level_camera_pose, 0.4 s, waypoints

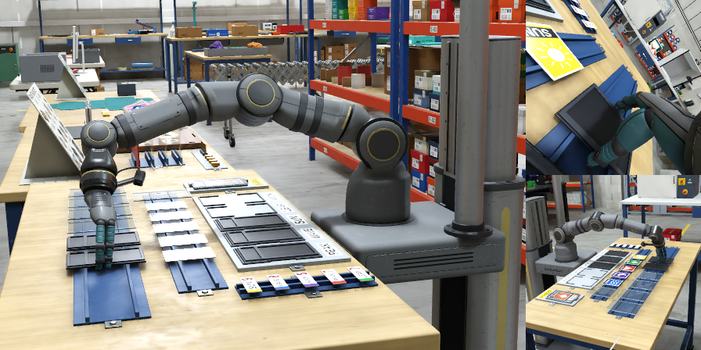R -287 413 1335, -9 100 -3, 22 -1 -98, 79, tips 13 -6 104, 18 85 105, 3 86 105. Base. Camera 423, 0 20 98, 100 2 0
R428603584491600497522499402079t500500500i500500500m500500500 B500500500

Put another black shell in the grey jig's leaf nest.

R429602584490599496523498403064t500508502i500493501m500497500 B500499500
